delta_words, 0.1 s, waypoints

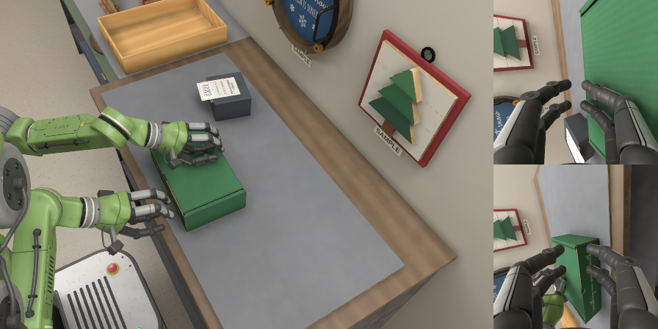R -162 787 452, 76 57 31, -54 82 -18, 32, tips 19 -24 146, 18 24 147, -18 24 146, -18 -24 146. L -55 788 648, 84 49 22, -48 87 -12, 14, tips 18 16 146, 18 -14 147, -18 -14 146, -18 15 147. Base. Camera 904, 2 80 60, 100 -3 0

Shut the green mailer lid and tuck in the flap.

R away 1 tipaway 0 open 1t500500501i500500500m500499501r500499501 L left 1 up 14 away 57 tipnear 2 ccw 2 tipleft 5 close 1t500500501i500500500m500499501r500502500 B500500500
